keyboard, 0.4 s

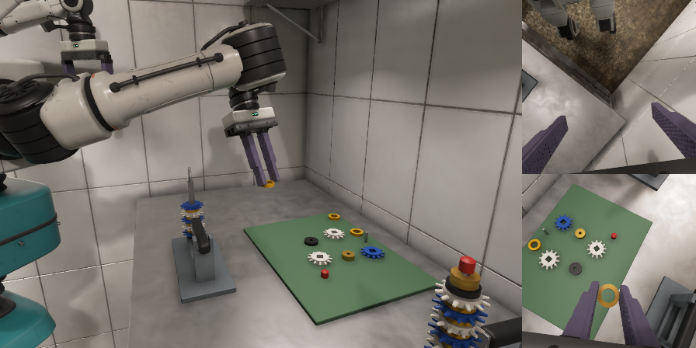R 14 233 737, 29 91 -31, -74 1 -67, 31. L -473 72 937, 0 100 0, -92 0 39, 128. Base. Camera 1272, 0 29 96, 100 1 0

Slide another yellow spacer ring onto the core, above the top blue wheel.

R> a84 r33 w5 x2
